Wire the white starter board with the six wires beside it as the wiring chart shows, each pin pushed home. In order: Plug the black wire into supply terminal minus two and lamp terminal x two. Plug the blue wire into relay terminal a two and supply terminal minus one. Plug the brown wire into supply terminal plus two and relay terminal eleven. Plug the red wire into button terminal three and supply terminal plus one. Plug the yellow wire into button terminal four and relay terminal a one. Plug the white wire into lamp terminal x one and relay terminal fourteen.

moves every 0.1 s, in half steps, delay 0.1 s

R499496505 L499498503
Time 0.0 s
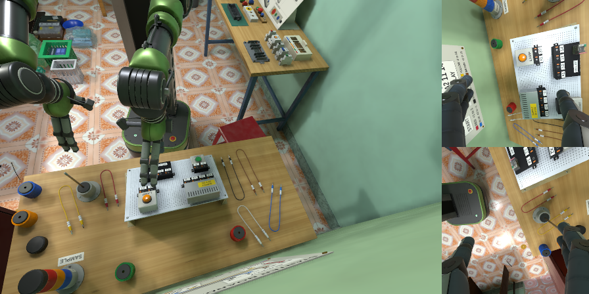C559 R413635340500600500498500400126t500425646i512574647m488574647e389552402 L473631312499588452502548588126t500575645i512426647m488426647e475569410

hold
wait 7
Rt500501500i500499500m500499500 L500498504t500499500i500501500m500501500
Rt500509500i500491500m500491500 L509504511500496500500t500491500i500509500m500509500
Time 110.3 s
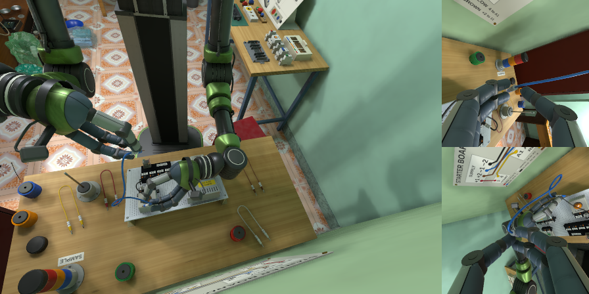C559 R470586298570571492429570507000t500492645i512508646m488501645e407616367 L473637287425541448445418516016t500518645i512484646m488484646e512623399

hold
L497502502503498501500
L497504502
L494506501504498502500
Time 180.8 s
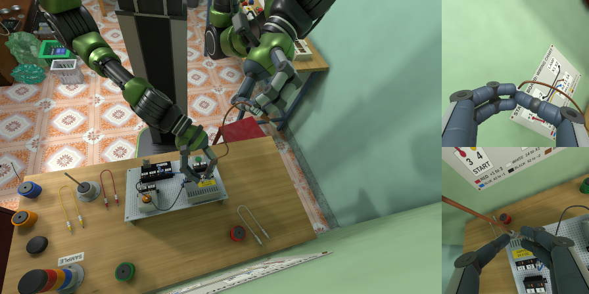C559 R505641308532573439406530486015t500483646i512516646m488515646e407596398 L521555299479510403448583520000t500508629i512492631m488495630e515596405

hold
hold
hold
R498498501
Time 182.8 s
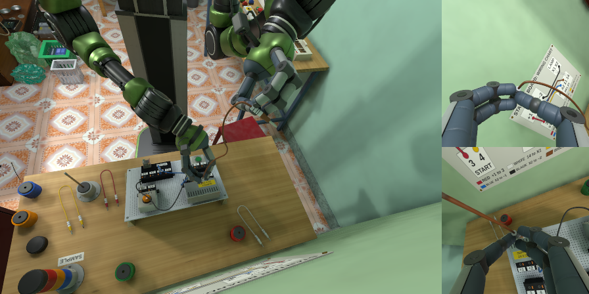C559 R505641308533571438406530485000t500492646i512512647m488505646e407596398 L521555299479510403448583520000t500508630i512492631m488495630e515596405

Ri500484493
Rt500515491i500482492m500490495
Rt500514493m500491496
hold
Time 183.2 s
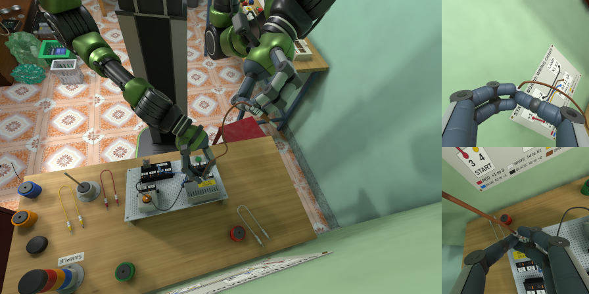C559 R505641308533571438406530485000t500496643i512512646m488502644e407596398 L521555299479510403448583520000t500508629i512492631m488495630e515596405

hold
R489492502502500499500 L491510496501502502500
R478484501503500498500 L484524488506504506500
R455468503510500497500 L469550479512508512500
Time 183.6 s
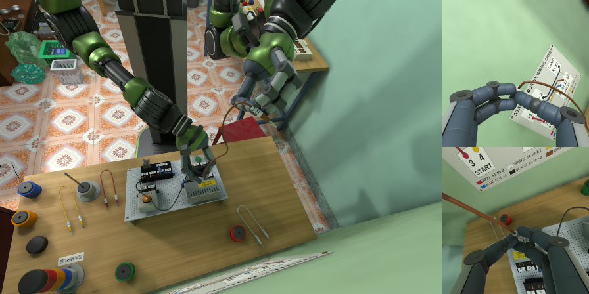C559 R505640308533572438406530485000t500496644i512511646m488501644e407596398 L521555299479511403448583520000t500508629i512492631m488495630e515596405

R439454506513498495500 L456570468515512517500
R421440507518498494500 L444590463519516521500
R410432508518498494500 L436600461520518523500
R407424508519498493500 L432608463521516525500
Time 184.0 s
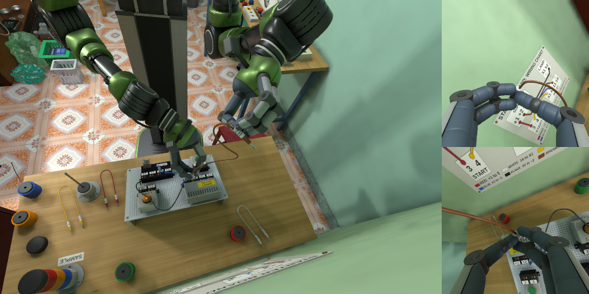C559 R497634309535575443407533486000t500496644i512511646m488501644e403596402 L515566294473516405442576529000t500508629i512492631m488495630e514596405

R407420508520498491500 L430610467521516525500
R412414505522498490500 L428612472523514524500
R418410502522498490500 L429612477524514521500
R425404495522496490500 L428612484524512521500i500505497m500500499
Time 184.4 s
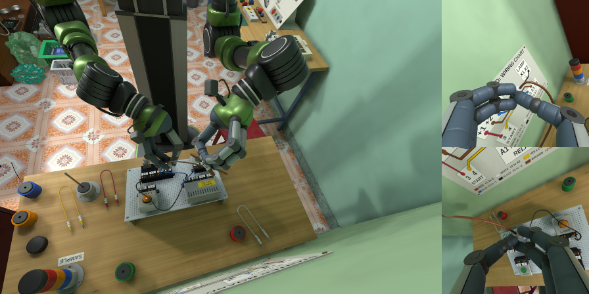C559 R482622310540579453409539489000t500496644i512511646m488501644e398596408 L503584288461523411436563544000t500508629i512492631m488495630e513596406

R434398490523496489500 L427610489524510521500t500497499m500501499
R447390485525494488500 L423610499524510521500
R460388479524492486500 L421610504524510518500
R476386475524490486500t500514493i500481491 L422610509524508518500
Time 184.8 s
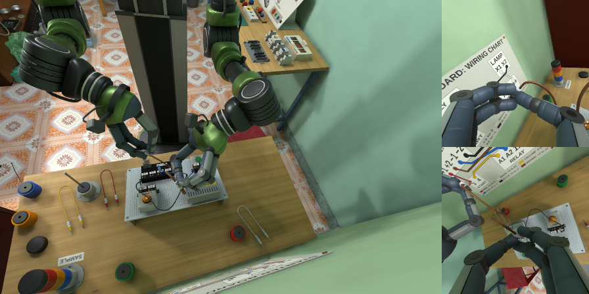C559 R471606309546581464412547493000t500496644i512511646m488501644e400596405 L491603286453529417432549555000t500508630i512492631m488496629e512596405

R489388469522490487500 L423608515523508516500t500497498
R499396470521490488500 L426600520523508516500
R507408473517492490500 L431592521521506513500
R508424479515492489500 L443578522520506511500
